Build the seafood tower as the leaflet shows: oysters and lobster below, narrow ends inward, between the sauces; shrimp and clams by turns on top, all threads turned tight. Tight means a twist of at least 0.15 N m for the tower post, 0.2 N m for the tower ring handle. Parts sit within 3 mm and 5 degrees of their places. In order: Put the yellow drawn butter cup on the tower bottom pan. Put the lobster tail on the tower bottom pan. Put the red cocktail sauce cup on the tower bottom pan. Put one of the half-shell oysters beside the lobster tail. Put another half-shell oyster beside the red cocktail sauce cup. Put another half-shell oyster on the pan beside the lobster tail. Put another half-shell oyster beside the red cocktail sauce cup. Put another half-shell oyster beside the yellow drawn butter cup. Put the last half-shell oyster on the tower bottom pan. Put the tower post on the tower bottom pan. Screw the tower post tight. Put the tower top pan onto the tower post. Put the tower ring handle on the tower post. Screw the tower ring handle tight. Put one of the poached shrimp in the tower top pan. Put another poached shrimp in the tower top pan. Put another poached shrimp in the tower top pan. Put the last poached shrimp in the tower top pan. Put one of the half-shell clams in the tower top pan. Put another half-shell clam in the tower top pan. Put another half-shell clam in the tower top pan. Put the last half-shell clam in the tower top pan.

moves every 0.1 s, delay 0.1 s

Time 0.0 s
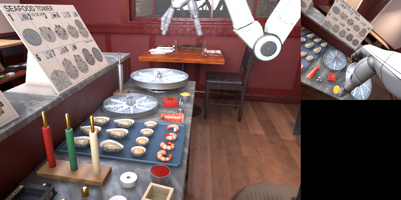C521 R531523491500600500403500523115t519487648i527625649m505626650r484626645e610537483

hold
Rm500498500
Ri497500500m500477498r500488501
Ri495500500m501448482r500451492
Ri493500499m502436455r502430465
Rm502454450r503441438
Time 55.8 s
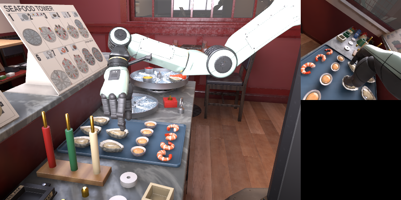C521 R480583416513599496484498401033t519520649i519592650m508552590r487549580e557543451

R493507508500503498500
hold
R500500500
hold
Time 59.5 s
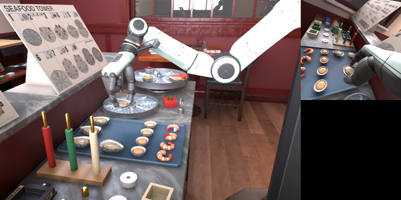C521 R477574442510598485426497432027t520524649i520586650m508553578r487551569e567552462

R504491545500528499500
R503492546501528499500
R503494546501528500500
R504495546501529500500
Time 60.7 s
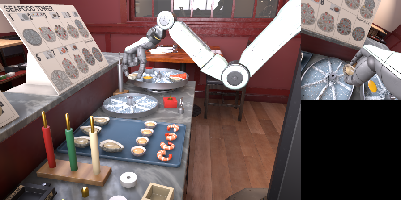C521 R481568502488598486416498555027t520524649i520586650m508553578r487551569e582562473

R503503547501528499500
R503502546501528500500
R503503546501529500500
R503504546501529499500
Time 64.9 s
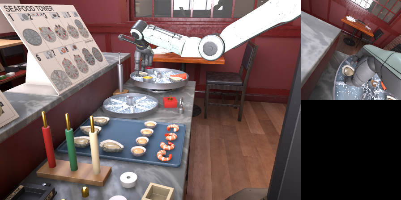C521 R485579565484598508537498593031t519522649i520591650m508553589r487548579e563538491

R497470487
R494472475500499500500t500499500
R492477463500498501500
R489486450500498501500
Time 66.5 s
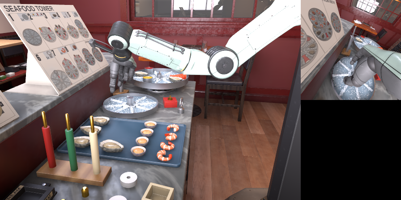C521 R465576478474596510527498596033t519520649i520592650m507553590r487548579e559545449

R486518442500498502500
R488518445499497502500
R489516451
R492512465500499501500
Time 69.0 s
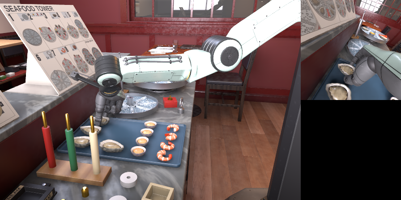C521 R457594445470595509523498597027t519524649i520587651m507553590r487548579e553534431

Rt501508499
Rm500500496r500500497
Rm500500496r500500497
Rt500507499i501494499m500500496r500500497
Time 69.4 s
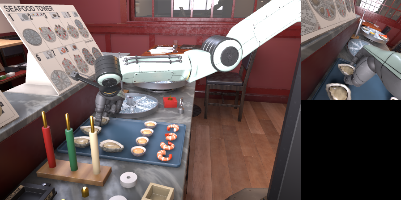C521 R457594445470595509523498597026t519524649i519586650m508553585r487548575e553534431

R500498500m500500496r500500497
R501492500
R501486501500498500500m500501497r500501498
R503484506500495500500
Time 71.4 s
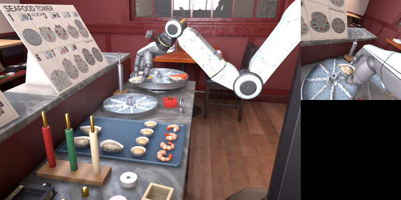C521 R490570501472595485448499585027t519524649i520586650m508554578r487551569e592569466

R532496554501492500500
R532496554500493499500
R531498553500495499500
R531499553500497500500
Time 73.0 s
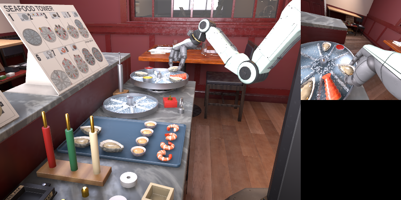C521 R534577573475595482438499578027t519524649i520586650m508554578r487551569e609565498

hold
R500503500
R500506499
R500509499
R500510499
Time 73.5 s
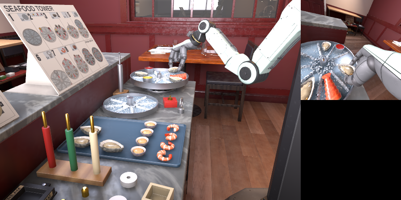C521 R534578573475595482438499578027t519524649i520586650m508554578r487551569e609566497

R500509500
R500505500t501506499i501495499
R500502500t500502500i500498500
Rt500499500i500501500
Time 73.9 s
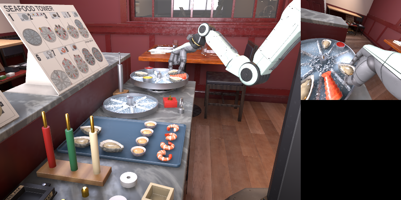C521 R534582573475595482438499578027t519524649i520586650m508554578r487551569e610566496

hold
Rt500499500i500501500
Rt500499500i500501500
Rt500497500i500502500
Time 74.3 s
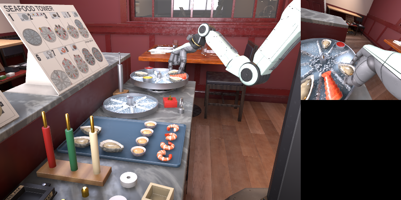C521 R534582573475595482438499578029t519522649i520588650m508554578r487551569e610567496

Ri500502500
Rt500499500i500502500m500499503r500499503
Rm500499506r500499506
Ri500501500m500499508r500498508
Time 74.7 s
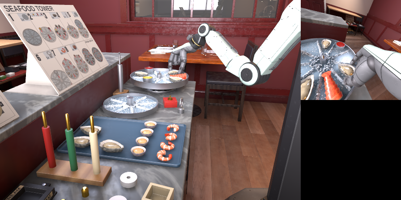C521 R534582573475595482438499578032t519520649i520590650m508553580r487551570e610567496

Rm500500507r500499506
Rm500500505r500499505
hold
Rm500500502
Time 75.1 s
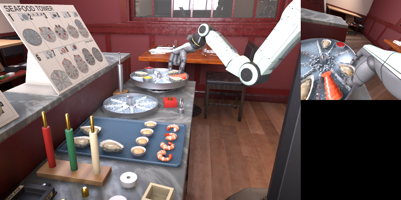C521 R534582573475595482438499578032t519521649i520591650m508552588r487549579e610567496

R500499500
R500493500
R500484499t501499500i500501500
R498476494500498500500
R495472487501495500500
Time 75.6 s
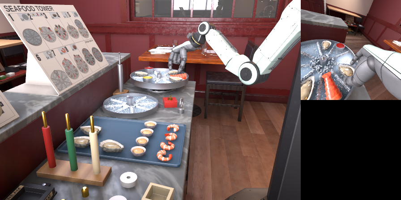C521 R534578573475595482438499579032t519521649i520591650m508552590r487549579e609566497

R490473475501491499500
R485476463501487499500
R481482453501483498500
R479488447502481498500
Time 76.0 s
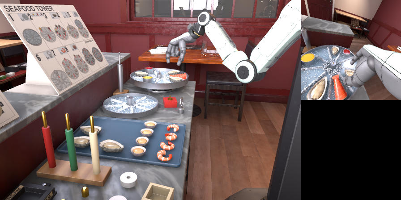C521 R530567562478596481429498570033t520520649i520592650m508552590r487549579e606564498

R478492445502480498500
R478496444502480498500
R478498444502480499500
R478500444501479499500
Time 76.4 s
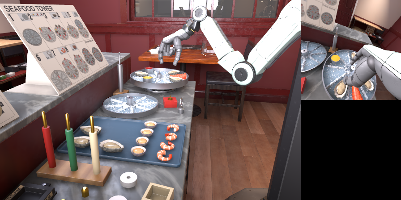C521 R521563539487597480412498547033t520520649i520592650m508552590r487549579e601565492

R478502444501479499500
R477504443502480500500
R478505443502480500500
R478505444502480500500
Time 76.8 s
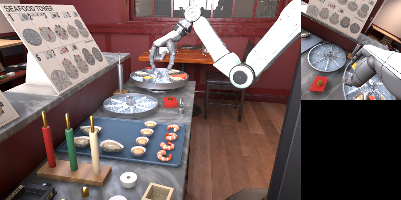C521 R511564514495598481402498517033t520520649i520592650m508552590r487549579e595566485

R478506444502480500500
R479507444502480500500
R479507444502481501500
R479508444502481501500
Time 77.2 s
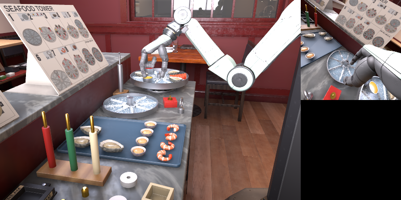C521 R502566490501599484401499487033t520520649i520592650m508552590r487549579e590565477

R479508444502480501500
R478508444502480502500
R478509445502481502500
R479511445502481502500
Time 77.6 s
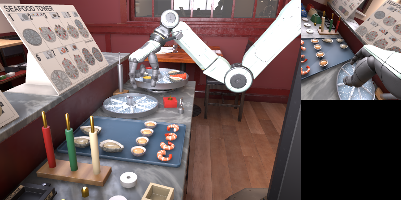C521 R492570465504599489409499458033t520520649i520592650m508552590r487549579e583563469

R479511445502481503500
R480511445502481503500
R479511445501481503500
R479513445501481502500
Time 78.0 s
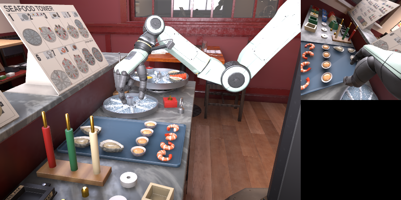C521 R483575441504600494426499433033t520520649i520592650m508552590r487549579e575560460

R480514445501481503500
R480514446501481503500
R481515451501483503500
R483515457500485503500
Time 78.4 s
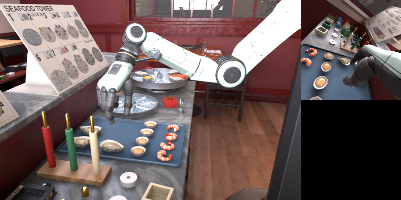C521 R475581417502600498449499414033t520520649i520592650m508552590r487549579e566552450

R489513470500489503500
R493509483500494502500
R497505494
R499502499499500501500
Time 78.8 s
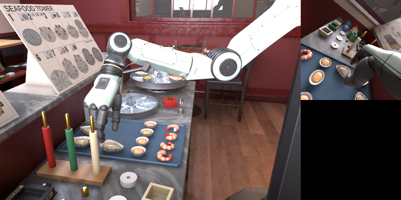C521 R469587403500600499465499406033t520520649i520592650m508552590r487549579e559544444

hold
hold
hold
R500504500
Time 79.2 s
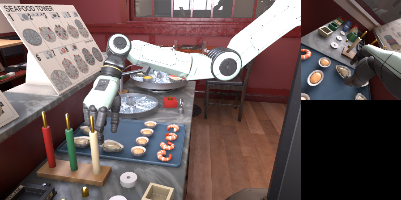C521 R469587403499600498465498406033t520520649i520592650m508552590r487549579e559545444

R500509500
R500515500
R500516500
R500513500
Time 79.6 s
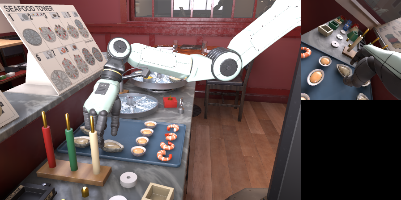C521 R469591403499600498465498406033t520520649i520592650m508552590r487549579e560545444

R500507500
R501503500
hold
R500500500
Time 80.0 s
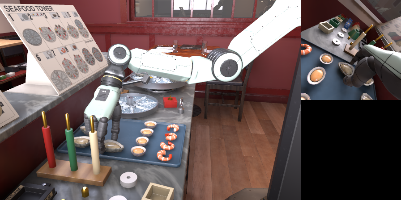C521 R469595403499600498465498406033t520520649i520592650m508552590r487549579e560546444

Rt500502500i500498500
Rt500505500i500495500
Rt500505500
Rt500505500i500495500
Rt500499500i500499500
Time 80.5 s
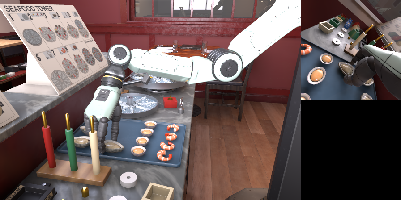C521 R469595403499600498465498407027t520524649i520588650m508552590r487549579e560546444

Rt500503499i501496499m500500499
Rt500506499i501494499m500499496r500500496
hold
Rt500506499m500500496
Rt500506499i500494499m500500496r500500497
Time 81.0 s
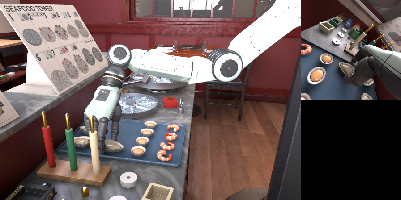C521 R469595403499600498465498407026t520524649i520587650m508552586r487549576e560546444

Rm500500496r500500497
R500499500m500500496r500500497
R500493501m500500496r500501497
R501487502
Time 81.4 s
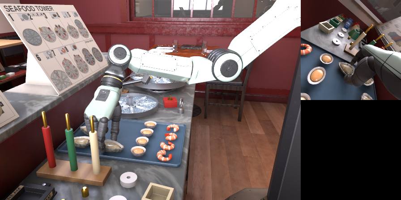C521 R469595403499600498465498407026t520525648i519587650m508552582r487549573e560546444

R503483510500503500500m500501498r500501498
R506482521500506500500r499501498
R509481536500509500500
R512481548500511499500
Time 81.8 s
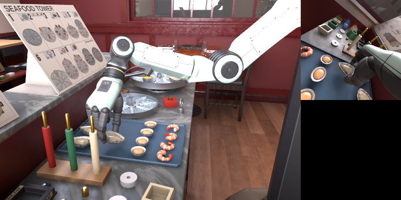C521 R470588407499600498460498408026t520525648i519587650m508553578r487550570e562548446

R514482555500512499500
R515484557500512499500
R516486557500512499500
R516487558500513499500
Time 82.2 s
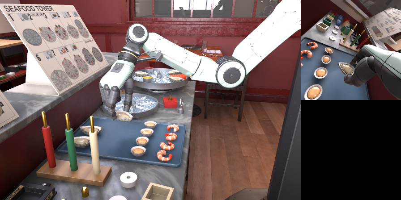C521 R476580430498600498445498417026t520525648i519587650m508553578r486551569e569555456

R515487559501513499500
R515488559501513499500
R515489558500513499500
R515490558500512499500
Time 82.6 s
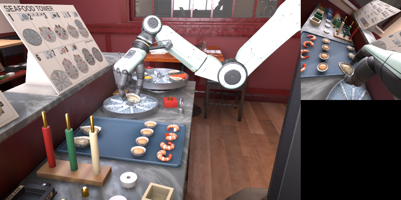C521 R483574456498600499429498429026t520525648i519587650m508553578r486551569e575559466

R515490559501512500500
R515490559501513500500
R515491559500513499500
R515492559500513499500
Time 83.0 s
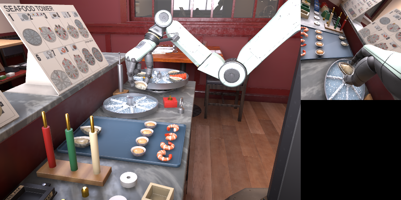C521 R490570482498600499417497444026t520525648i519587650m508553578r486551569e580560476

R515493559501513500500
R515493559501512500500
R516493559501512499500
R516494559501513499500
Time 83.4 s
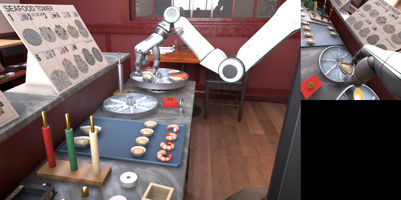C521 R497567508498600499408497462026t520525648i519587650m508553578r486551569e584559487

R515496559500513500500
R515497559501513500500
R516498559501513500500
R515499559501513500500
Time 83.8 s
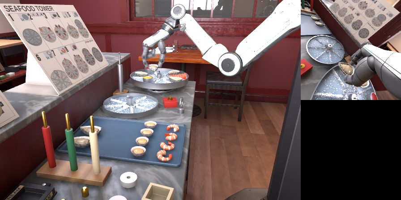C521 R504565534498600499402498480026t520525648i519587650m508553578r486551569e587555497

R515501558501513500500
R515504558501513500500
R516508557501512500500
R515511555501512500500
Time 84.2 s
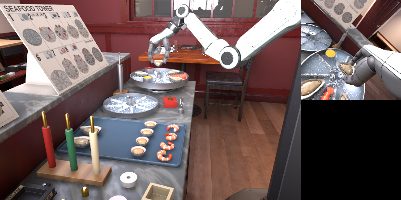C521 R511565560498600499400498500026t520525648i519587650m508553578r486551569e590550508

R512517545501511500500
R508521533501509500500
R504520519501506500500
R502515508501504500500
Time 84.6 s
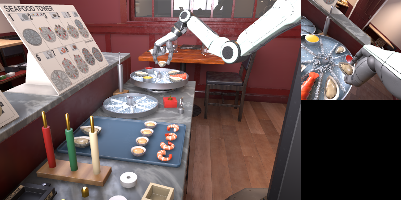C521 R516572580498600499401499516026t520525648i519587650m508553578r486551569e593547515

R500509501
hold
R499500499501500500500
hold
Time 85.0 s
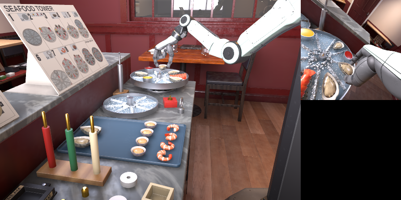C521 R517577583498600500402499520026t520525648i519587650m508553578r486551569e594547515

hold
hold
R500503499
R500506499
R500510499
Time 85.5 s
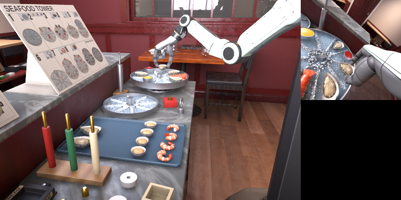C521 R517577583498600500402498520026t520525648i519587650m508553578r486551569e594548514

R500511500
R500509500
R500505500t501504500i501496500
Rt500501500i500499500
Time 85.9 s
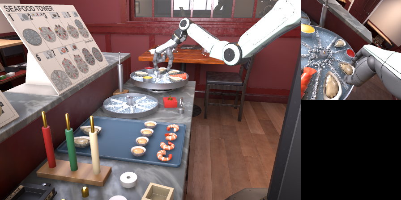C521 R517581583499600500402499520026t520525648i519587650m508553578r486551569e595549513

Rt500499500i500501500
hold
Rt500499500i500501500
Rt500499500i500501500
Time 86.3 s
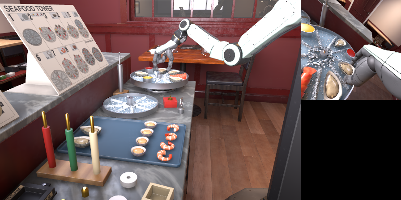C521 R517582583498600500402498520028t520523649i519588650m508553578r486551569e595549513

Rt500497500i500503500
Ri500502500
hold
Rm500500501r500500501
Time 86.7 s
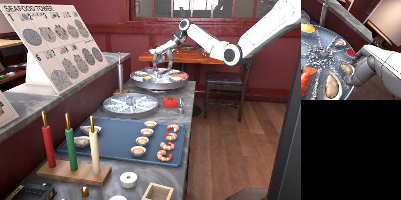C521 R517582583498600500402498520032t519521649i519591650m508553578r486551569e595549513

hold
hold
R501493500
R500485499
R498477495500499500500i500501500m500499504r500499504
